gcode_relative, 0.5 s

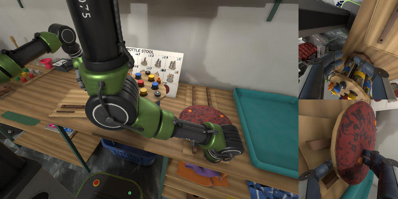R 291 -513 61, 79 0 -61, 61 0 79, 59, tips 0 -35 143, 12 41 147, -12 41 146. L 337 73 228, -34 -33 -88, 87 25 -43, 26, tips 0 22 146, 12 -21 147, -12 -21 146. Base. Camera -124 -343 604, 74 18 -64, 24 -97 0

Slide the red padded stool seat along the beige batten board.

T1 G91 G1 X-61.1 Y0.9 Z-0.8 A0.0 B0.0 C0.0 S44.0
T1 M100 (thumb) 0.0 -0.7 1.7
T2 G91 G1 X-0.3 Y0.1 Z0.1 A0.0 B0.0 C0.0 S25.9
